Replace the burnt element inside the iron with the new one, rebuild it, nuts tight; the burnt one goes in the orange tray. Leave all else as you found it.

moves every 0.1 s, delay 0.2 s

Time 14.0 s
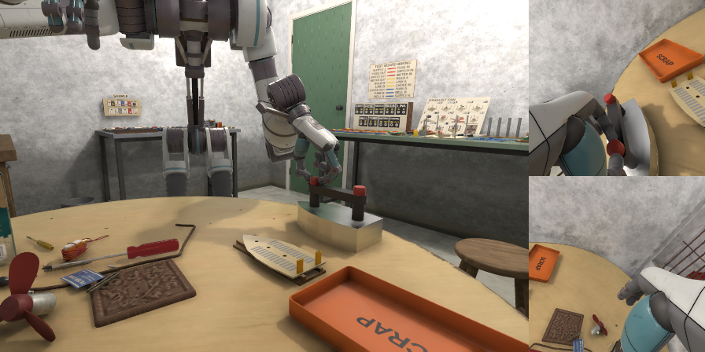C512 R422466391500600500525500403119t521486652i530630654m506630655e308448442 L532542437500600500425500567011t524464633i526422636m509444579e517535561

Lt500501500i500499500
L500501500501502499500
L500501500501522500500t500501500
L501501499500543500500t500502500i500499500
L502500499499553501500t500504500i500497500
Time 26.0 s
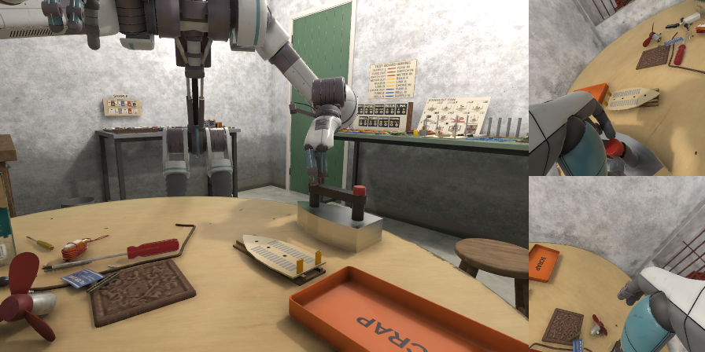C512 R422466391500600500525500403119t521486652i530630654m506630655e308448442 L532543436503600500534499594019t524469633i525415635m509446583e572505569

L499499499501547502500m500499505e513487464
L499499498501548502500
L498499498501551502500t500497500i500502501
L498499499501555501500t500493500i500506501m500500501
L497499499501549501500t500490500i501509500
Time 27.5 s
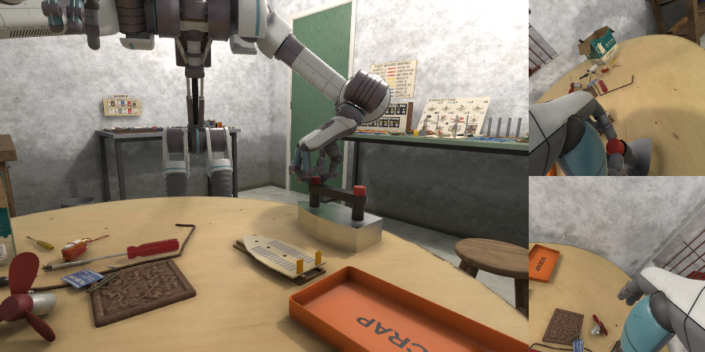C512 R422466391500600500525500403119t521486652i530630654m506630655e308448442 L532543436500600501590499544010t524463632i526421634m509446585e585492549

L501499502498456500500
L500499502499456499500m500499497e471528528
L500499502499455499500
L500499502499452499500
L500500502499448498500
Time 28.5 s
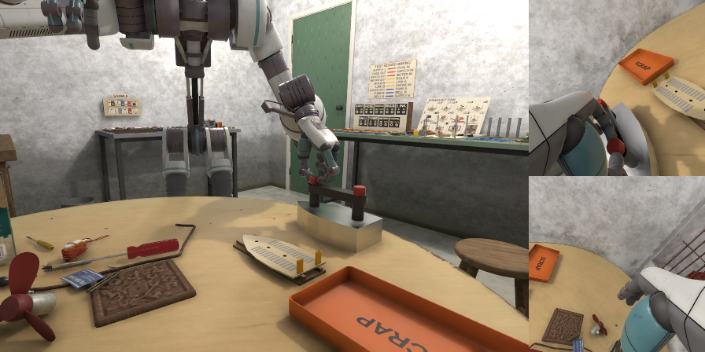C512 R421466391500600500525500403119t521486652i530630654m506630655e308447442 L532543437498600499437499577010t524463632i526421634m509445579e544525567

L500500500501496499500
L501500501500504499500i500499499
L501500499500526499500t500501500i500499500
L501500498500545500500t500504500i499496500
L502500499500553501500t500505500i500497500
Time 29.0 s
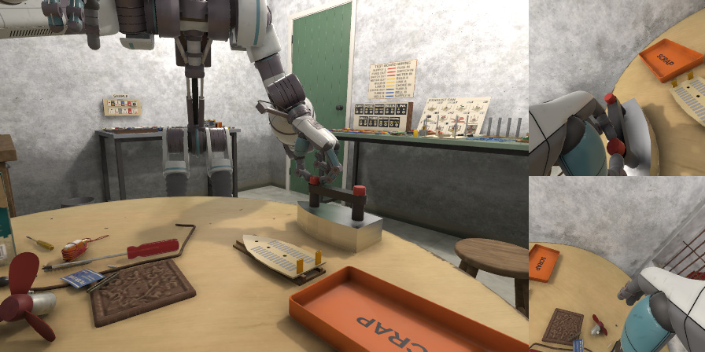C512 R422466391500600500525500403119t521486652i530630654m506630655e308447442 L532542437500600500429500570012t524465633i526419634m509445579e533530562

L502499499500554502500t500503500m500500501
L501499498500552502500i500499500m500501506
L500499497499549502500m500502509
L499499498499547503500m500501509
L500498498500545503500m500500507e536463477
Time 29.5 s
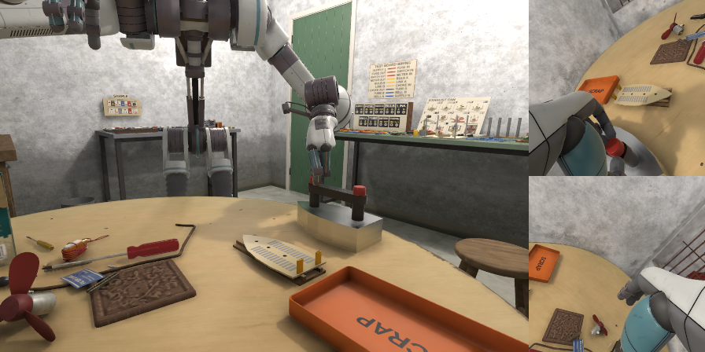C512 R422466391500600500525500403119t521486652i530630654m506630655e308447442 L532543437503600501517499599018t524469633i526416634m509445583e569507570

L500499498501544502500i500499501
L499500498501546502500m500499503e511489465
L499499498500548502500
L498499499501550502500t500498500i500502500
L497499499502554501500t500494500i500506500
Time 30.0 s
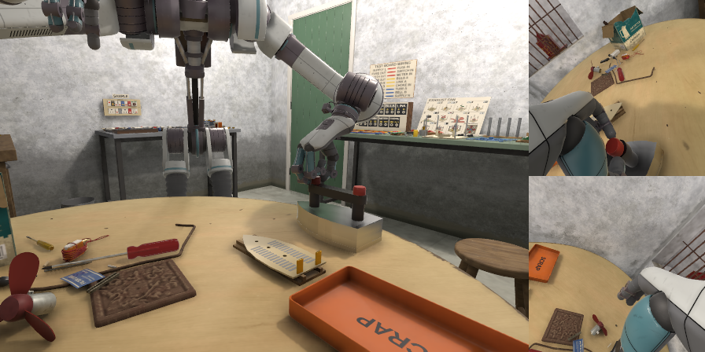C512 R422466391500600500525500403119t521486652i530630654m506630655e308448442 L532543436502600499586499552018t524469633i526415635m509446592e586490556

L497499498501551501500t500491500i501509500
L498498498501530501500t500490500i500505500
L499499500502510500500t500503500i500501500
Lt500502499i501503498m500500499
Lt500500498i501505497m500501496
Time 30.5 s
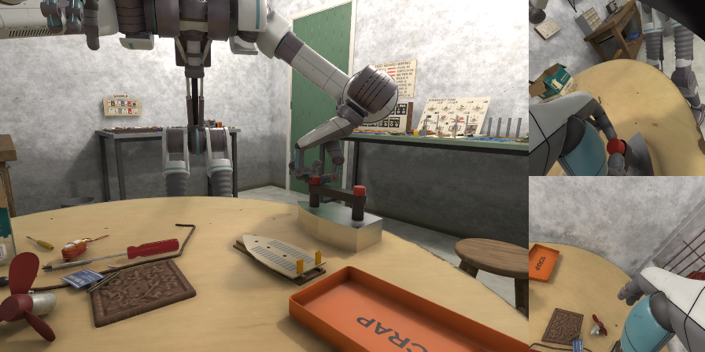C512 R422466390500600500525500403119t521486652i530630654m506630655e308448442 L531542435500600499598500479010t525463634i526420636m509445593e584490534

L500500499500500500500t500496498i501506497
L500499499m500500496
L501499500500483500500t500494498i501506498m500500496
L502500500500459500500m500500496
L502500501500448500500m500500496
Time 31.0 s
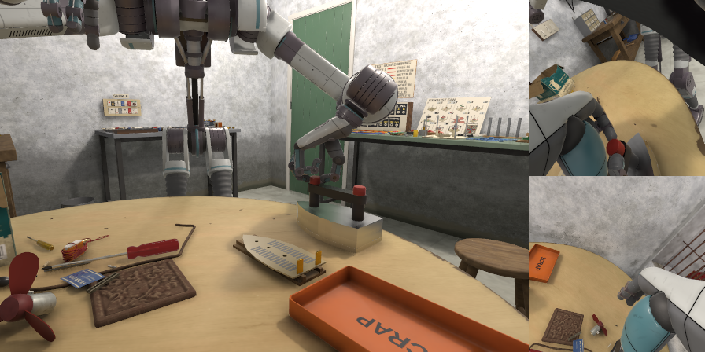C512 R422466391500600500525500403119t521486652i530630654m506630655e308448442 L531542435500600500598500481011t525465633i526422635m509446588e583491533

L502499501499449500500m500500496
L502499501499451500500i501506498m500500496e502499547
L501499501498454500500m500500496
L501499501498456500500t502495498m500499497e490510536
L500499502498457500500
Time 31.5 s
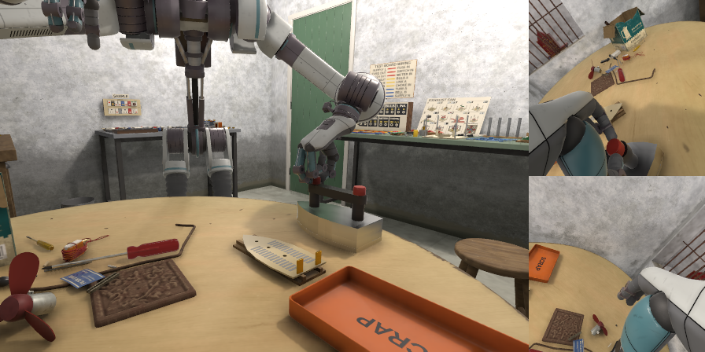C512 R422466391500600500525500403119t521486652i530630654m506630655e308448442 L532543436500600501575499566010t523464633i526422635m509446582e586490555

L500499502499456499500e469534524
L500499502499454499500
L499499502499450499500
L499499502500446498500
L499500502500444498500
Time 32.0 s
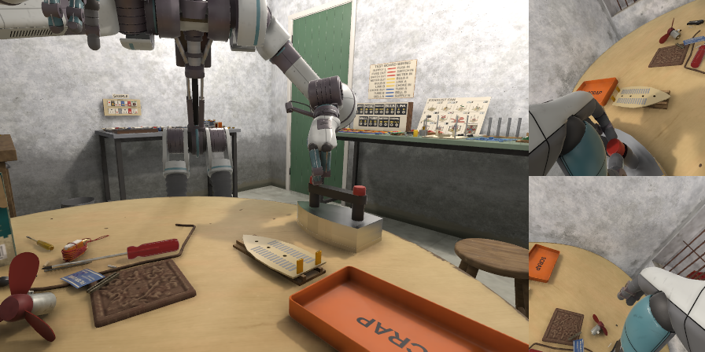C512 R422466391500600500525500403119t521486652i530630654m506630655e308448442 L532542436499600500501500600010t524464633i526422635m509445579e574503569

L498499501500445498500t501496498i501505498m500499499
L498499501500462498500t500498499i500502499m500500499
L499499500501483498500t499500500i500499500m500501500
L500500500501494498500t500501500m500501501
L500500500501499498500
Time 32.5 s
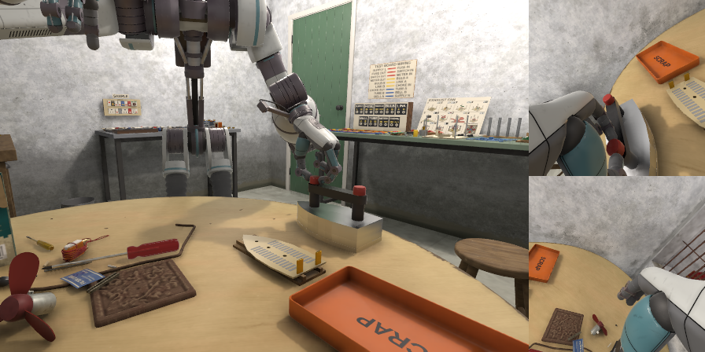C512 R421466391500600500525500403119t521486652i530630654m506630655e308448442 L532542437499600499426500567011t524464633i526421635m509444579e539528562

L500500499501517499500t501501500i500499500
L501500498501539500500t501503500i500498500e554470524
L502500499500551501500t500506501i499494499m500500503
L502500500499554501500t500506500m500500507
L501500500499552502500t500503500m500501509
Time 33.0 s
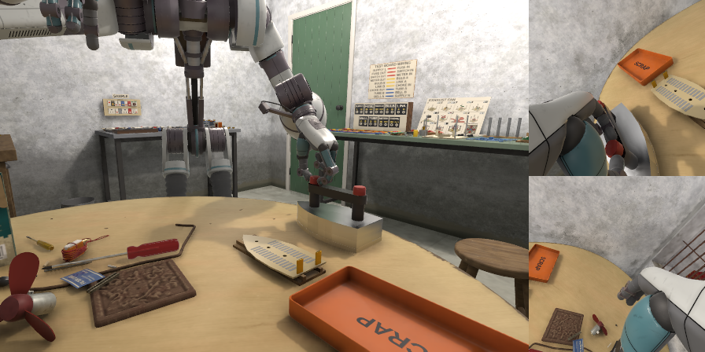C512 R421466391500600500525500403119t521486652i530630654m506630655e308448442 L532542437501600501453500588014t524467633i526419635m509445580e547523565

L500499498500549502500t500499500m500500509
L499499497500547502500i500500501
L500499498500545503500t500498500m500500504e537460481
L501499499500543503500
L500499499500543502500
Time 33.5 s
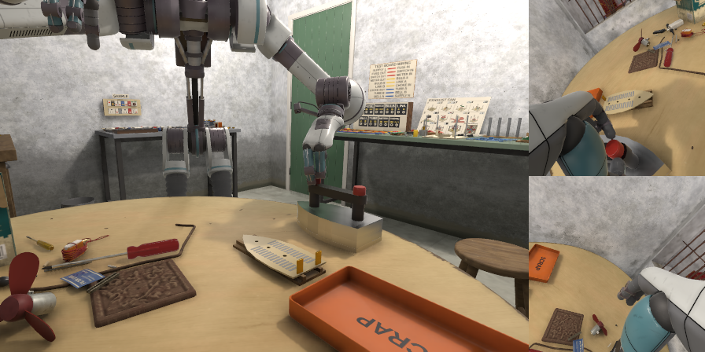C512 R421466391500600500525500403119t521486652i530630654m506630655e308448442 L532542436503600500543499590020t524470633i525414635m509446591e581495566

L499499499501544502500e504495464
L498500499501546502500
L497500498501550501500t500497500i500504500
L497500499501555501500t500494500i501507500
L497499499502546501500t500491500i501510500
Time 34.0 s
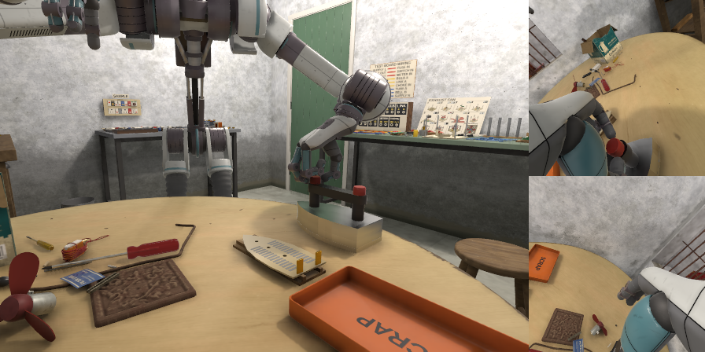C512 R422466391499600500525500403119t521486652i530630654m506630655e308448442 L532542436501600499596500529019t524469633i525415636m509446593e588488550

L498499499502525500500t500490500i501505500
L499499500501509500500t500503499i500501499
L500500501501503500500t500502498i500503497m500500498
L500500501501488500500t500499497i501506496m500501496
L501500500500464499500
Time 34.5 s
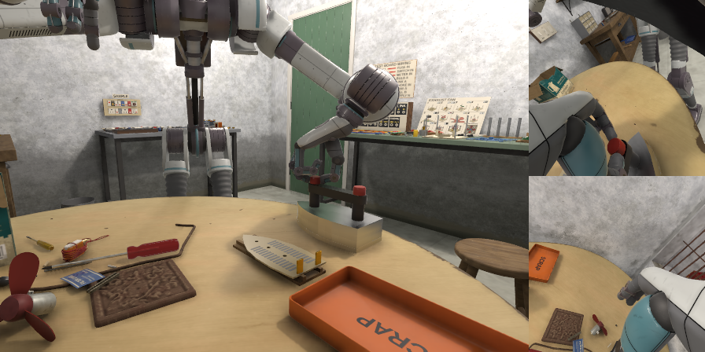C512 R422466391500600500525500403119t521486652i530630654m506630655e308448442 L531542435499600499597500476011t524465634i526420636m509446593e584489532

L503500501500450499500t501497499i501504499m500500496
L503499502499449500500m500500496
L502499502498451501500m500500496
L502499502498454501500t501495498i501507498m500500496
L501499502498457500500m500500496e496504536
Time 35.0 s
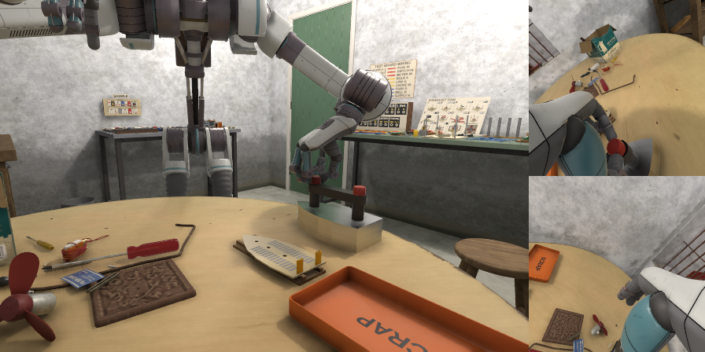C512 R422466391500600500525500403119t521486652i530630654m506630655e308448442 L532542435501600501589499545010t524464633i527422635m509447586e587488548

L500499502499458500500t501495499m500500496
L500499502499457500500
L500499502498457499500m500499498e468535522
L499500502499455499500
L499500502499451499500
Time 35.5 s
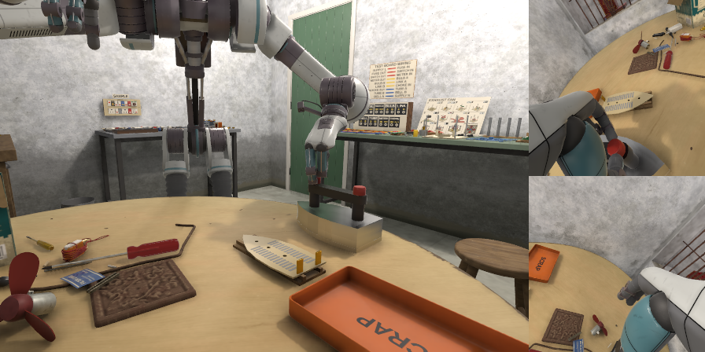C512 R422466391500600500525500403119t521486652i530630654m506630655e308448442 L532542436499600501528499596009t523464633i527422635m509447581e584492565

L499500502500447498500t502495498m500498498
L499500502500446498500
L498499502500449497500
L498499501500467497500
hold
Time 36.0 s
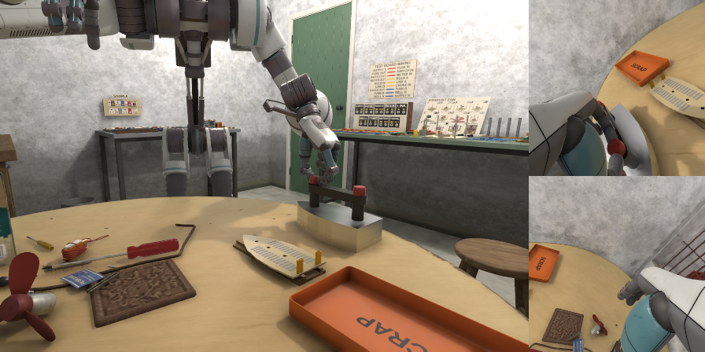C512 R422466391500600500525500403119t521486652i530630654m506630655e308448442 L532542437498600500440499580011t524464633i527423635m509444578e554520566

hold
hold
L499500500501498500500t501496499i500505498
L499500500501497500500t500499499i500502499
L500500500501497500500t500501500i501500500
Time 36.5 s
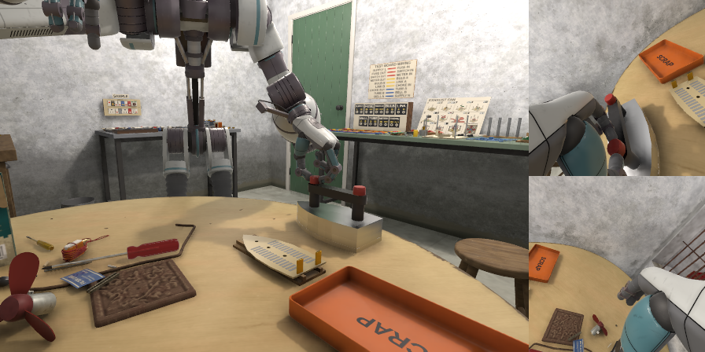C512 R422466391500600500525500403119t521486652i530630654m506630655e308448442 L532542437500600500425500567011t524464633i526422635m509444578e542527561

L500500500500501499500i500499500
L500500499500522500500t500501500
L501500498500544500500t500501500i499499500e560463527
L502500499500554501500t500504500i500498499
L501500499499555502500t500506501i499494499m500501504
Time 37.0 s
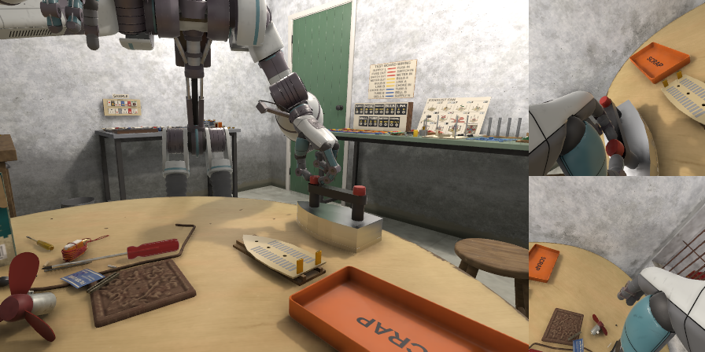C512 R421466391500600500525500403119t521486652i530630654m506630655e308448442 L532542437501600501440500580013t524465633i526420636m509444578e545525562

L500499498499551502500t500505500m500502509
L500498498499547502500t500501500m500502509
L500499498500545503500t501498500i500499500m500501509
L500499498500543503500m500500506e531463481
L501499498500542502500
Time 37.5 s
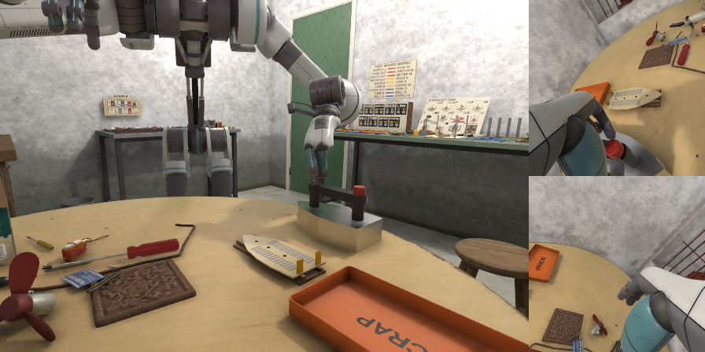C512 R422466391500600500525500403119t521486652i530630654m506630655e308448442 L532542436503600500530499595020t524471633i525414635m509446587e580496567

L500500499500543502500m500499502e510489471
L499499499501544502500
L498500499501545501500m500500501
L498499498501549501500t499497500i500503500
L497500499501555501500t500494500i501507501
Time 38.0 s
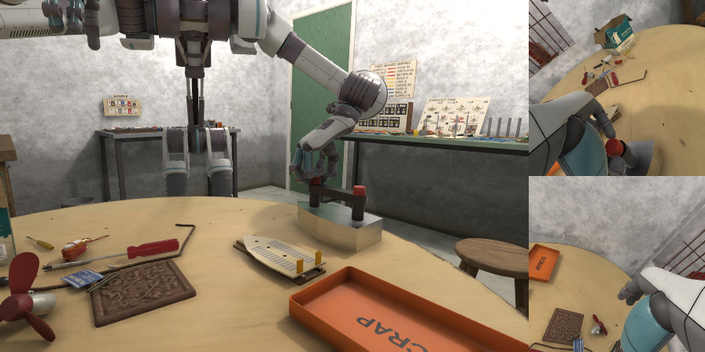C512 R422466391500600500525500403119t521486652i530630654m506630655e308448442 L531542436501600499590499544018t524469633i525414635m509445592e589485553

L498498499501544501500t500491500i501510501
L499498499502522500500t500500499i500500499
L499499500502507500500t500500498i500500498m500500498
L500500500501503500500t500498497i501502497m500501496
L500500500500487500500t501496498i501504498
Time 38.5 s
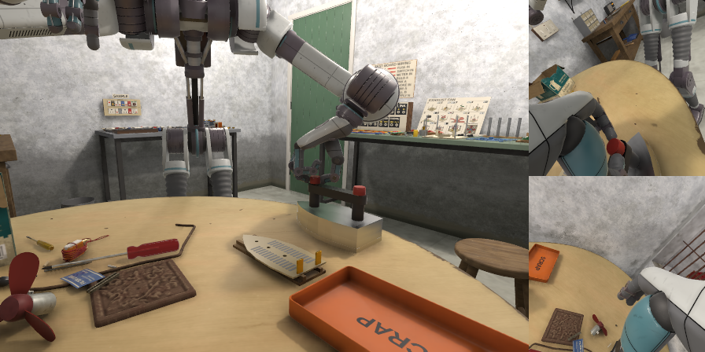C512 R422466391500600500525500403119t521486652i530630654m506630655e308448442 L531542436500600499597500477012t524465634i526420635m509446593e586487533

L501500500500461499500t501494499i501505499m500500496
L502500501500448499500m500500496
L502499502499449500500m500500496
L502499502498452501500i500504499m500500496
L501500502498455500500t501494498m500500496
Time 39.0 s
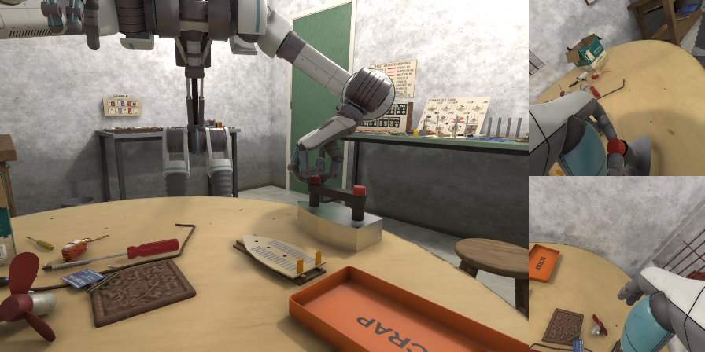C512 R422466391500600500525500403119t521486652i530630654m506630655e308448442 L531542435501600501595499531010t524464633i527421634m509446586e588486544

L500500502499458500500i500505498m500500496e497503534
L500500502498459500500
L500500502498458500500m500499497
L499499502499458499500e470536520
L499500502499455499500
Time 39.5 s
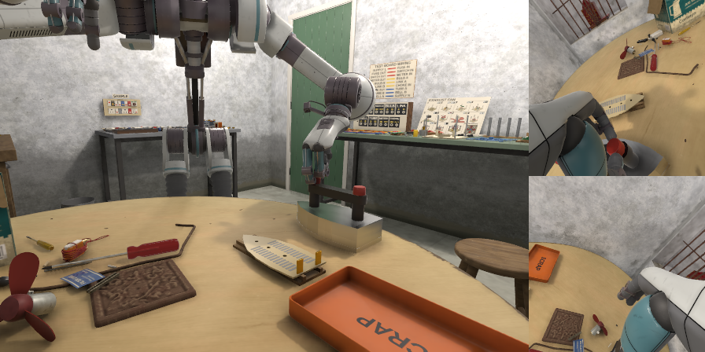C512 R422466391500600500525500403119t521486652i530630654m506630655e308448442 L532542436500600501542499591009t523463633i526421634m509446581e588487563

L499500502499449499500
L499500502500445498500
L498500502500444498500
L498499501500450498500t501496499i500504499m500499499
L498499500501469498500t500499500i500501500m500499500
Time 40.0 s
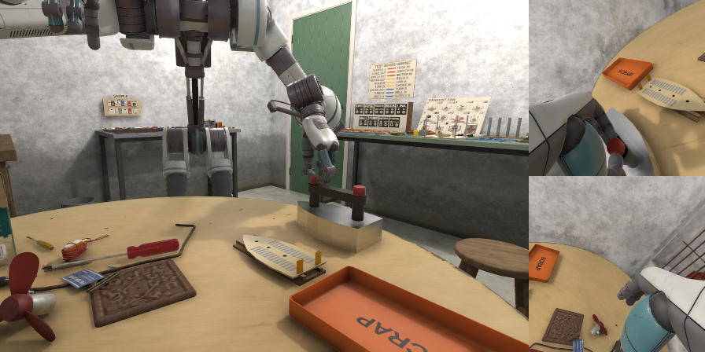C512 R422466391500600500525500403119t521486652i530630654m506630655e308448442 L532542437498600500454499589010t523463633i526421634m509445579e564512568

L499500500501487497500t500501500i500499500m500501500
L500500500501496498500m500501501
L500500500501503499500t501501500e507496500
L500500499500523499500t501501500i500499500e533480515
L501500498500543500500t501504500i500497500
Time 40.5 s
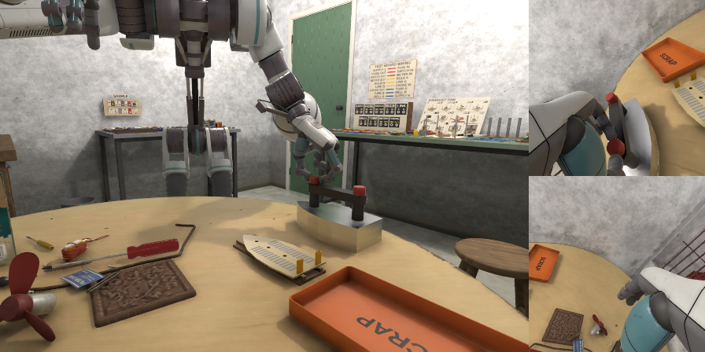C512 R422466391500600500525500403119t521486652i530630654m506630655e308448442 L532542437500600500424500565012t523464633i526420635m509446579e544526560

L502500499500553501500t500504500i499496499
L502499499500554502500i499497500m500500501
L501499499499551502500t500501500m500501507
L500499498499547502500i500499501m500500507
L500499498500544503500m500500508
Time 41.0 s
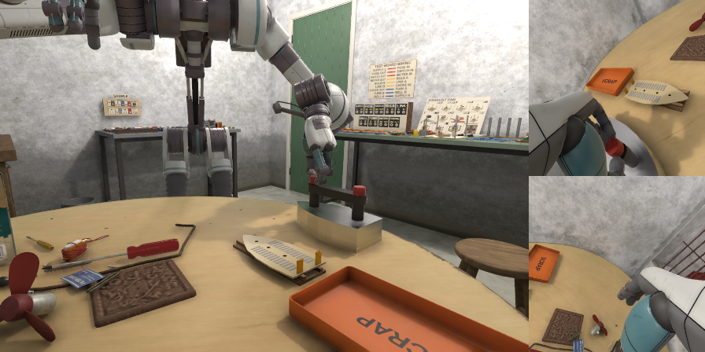C512 R422466391500600500525500403119t521486652i530630654m506630655e308448442 L532542437502600501496499600018t523469633i526416634m509446580e571505568

L500499498500543503500t501500500m500499507
L500499498500541502500e518477477
L500500498500541502500m500500503
L499500499501543502500
L498499498501545502500m500500501
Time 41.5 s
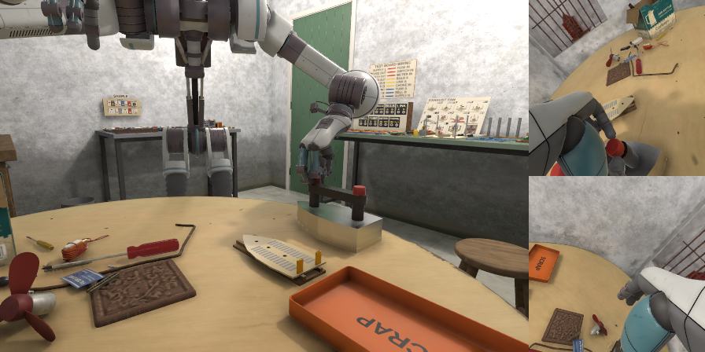C512 R422466391500600500525500403119t521486652i530630654m506630655e308448442 L532542436502600500570499572018t524469633i526415635m509445592e591483560

L497499499501549501500t500497500i500503500
L497500499501554501500t500493500i501507500
L497499499501545501500t500490500i501510500
L498499499501523500500t500501500i500501500
L499499500t500500499i500500499m500500498
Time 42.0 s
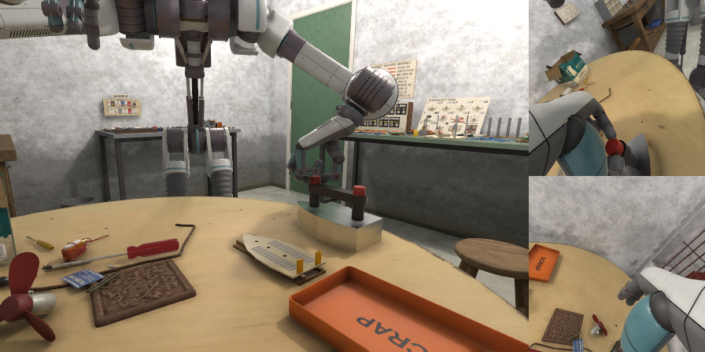C512 R422466391499600500525500403119t521486652i530630654m506630655e308448442 L531542436500600498600500490012t524465633i526420635m509446593e589485538

L500499500501501500500t500497497i501502497m500501496
Lt500496498
Lt500495499i500505499m500500496
L500500500501487499500i500505499m500500496
L501500500501463499500m500500496
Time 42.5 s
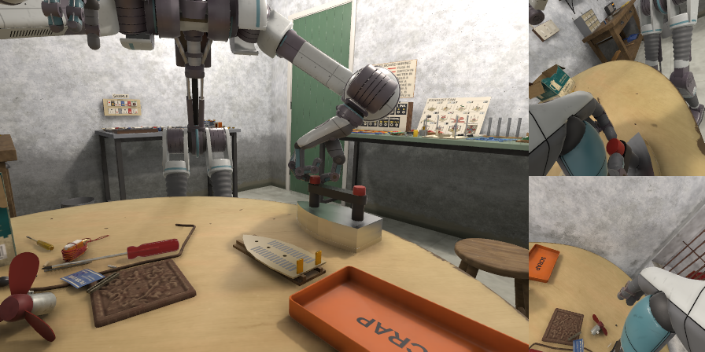C512 R422466391500600500525500403119t521486652i530630654m506630655e308448442 L531542436499600499598500479010t524464632i527421634m509446589e587486532

L502500501500450500500t501494499m500500496
L502500501499451500500t501494498i501505499m500500496
L502500501499455500500m500500496
L501500501498458500500t501494498m500500496
L501500501498460500500m500499497e499500533
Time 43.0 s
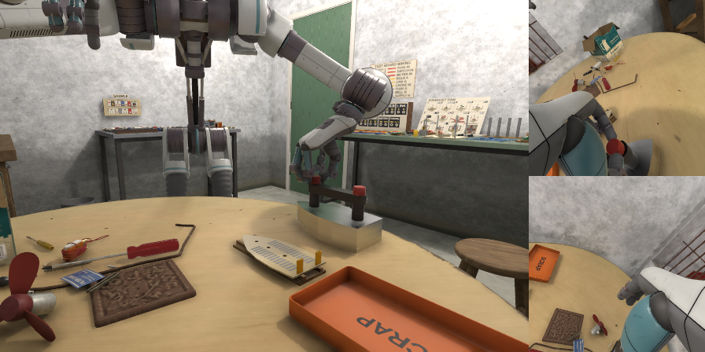C512 R422466391500600500525500403119t521486652i530630654m506630655e308448442 L532542436501600502588499548010t524463633i526421635m509446583e591483548

L500500502498461500500
L500500502499461500500
L500500502499460500500
L500501502499458499500e466542516
L499501502500453498500
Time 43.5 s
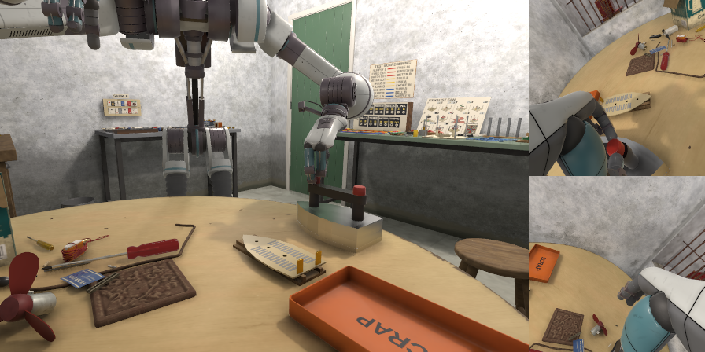C512 R422466391500600500525500403119t521486652i530630654m506630655e308448442 L532542436499600501532499595010t524463633i526422635m509445579e589485564

L499500502500448498500
L499500502500445498500
L499501502501445498500t501495498i500505498m500499499
L498500501501461498500t500498499i500502499m500499500
L499500500501483498500t499500500i500499500m500501500
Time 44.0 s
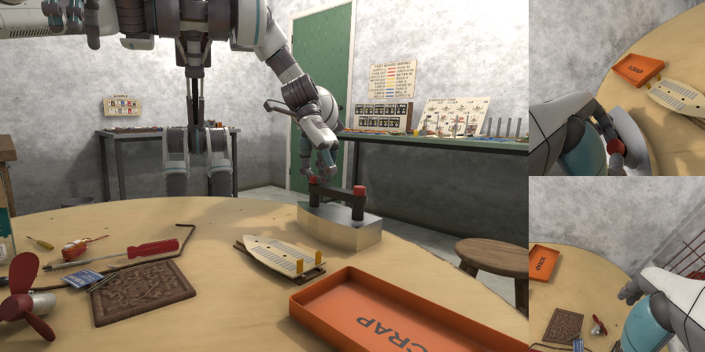C512 R422466391500600500525500403119t521486652i530630654m506630655e308448442 L532542437498600499443499582010t524463633i527422635m509445579e563513566

L500500501501495498500t500501500m500501501
L500500501i500499500
L500501499501517499500t501501500i500499500e524485508
L500501498501539499500t500503500i500498500
L502500499500552500500t500506501i499495499m500500503
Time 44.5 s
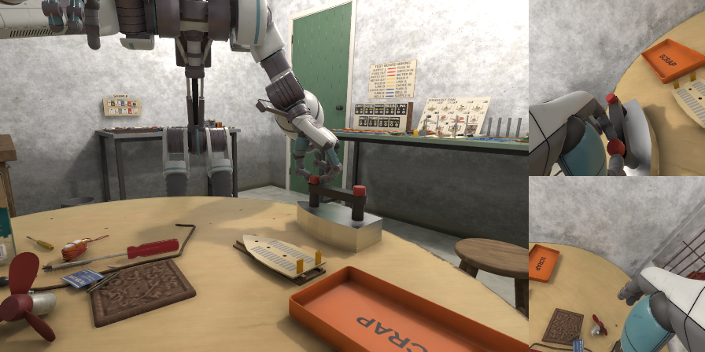C512 R422466391500600500525500403119t521486652i530630654m506630655e308448442 L531542437499600499426500567012t524465633i526420636m509445579e549523560

L502500499500556502500t500505500m500500507
L501499499500553502500t500502500i499497500m500501509
L501498498499547502500t500499499m500500509
L500499498500543503500
L500499498500541503500t500499500m500500504
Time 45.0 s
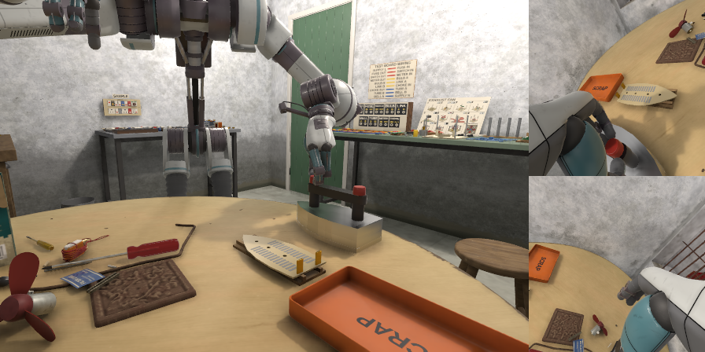C512 R422466391500600500525500403119t521486652i530630654m506630655e308448442 L532542437502600501510499600019t524470633i525415635m509446587e579498567

L501499498500540502500
L501500499500539502500
L499500499500540502500e501499472
L498499499501543501500
L497499499501545501500t500499500i500502500
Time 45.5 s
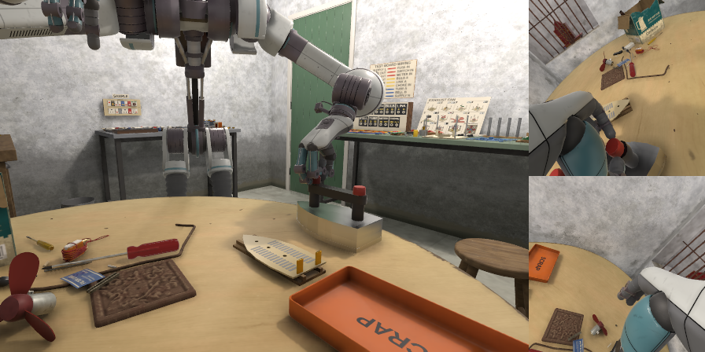C512 R422466391500600500525500403119t521486652i530630654m506630655e308448442 L532542436501600500575499566018t524469633i525415635m509446592e593480557

L498499498501550501500t501496500i501505500
L497500499501553501500t500492500i501508500
L498499499501538500500t500490500i500505500
L499499499502517500500t500494500i501505500
L499499500502505500500t500504499i500501499
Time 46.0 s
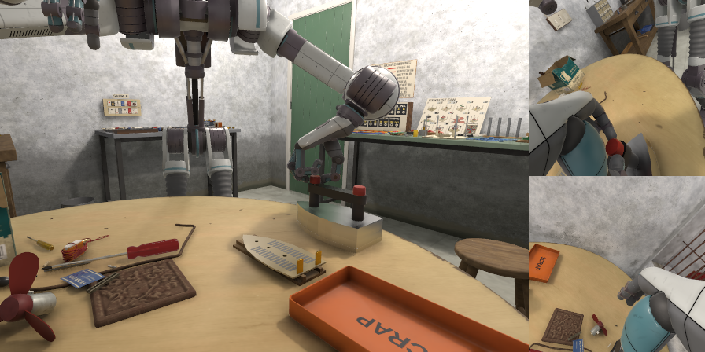C512 R422466391499600500525500403119t521486652i530630654m506630655e308448442 L531542436500600499599500484011t524465634i526421635m509446592e589484536

L499499500501500500500t500502498i501504498m500500499
L500500500500480499500t500499497i501506497m500500496
L501500500500456499500t500495498
L503499501499448500500t501494498i501505498m500500496
L503498502499451501500i501505499m500500496
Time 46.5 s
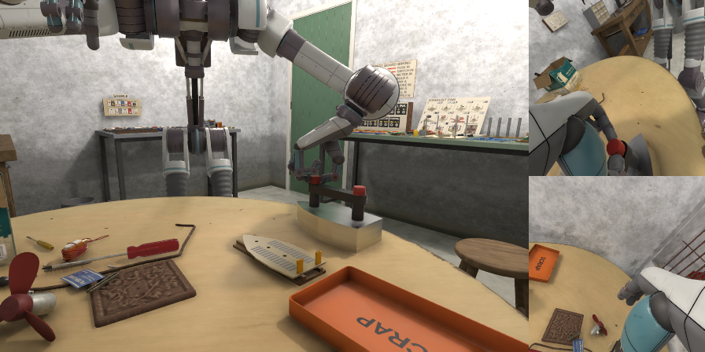C512 R421466391500600500525500403119t521486652i530630654m506630655e308448442 L531543435501600501600499497010t524465633i527423634m509446590e588484534

L502499502499455501500m500500496
L501499501498458500500i501507498m500500496
L501499502498461500500m500500496
L500499502499462500500
L500499502499461500500m500500496
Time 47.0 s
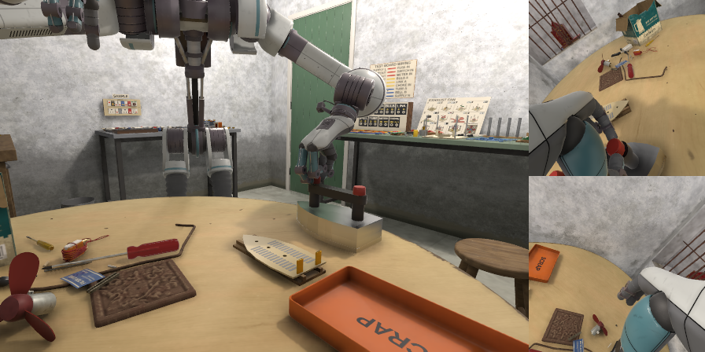C512 R422466391500600500525500403119t521486652i530630654m506630655e308448442 L532542436500600501567499574010t524464633i527423635m509446584e593480556

L500499503499460499500
L499500503499458499500e468543515
L499500503500452499500m500498499
L499500503500446498500
L499500502500444498500
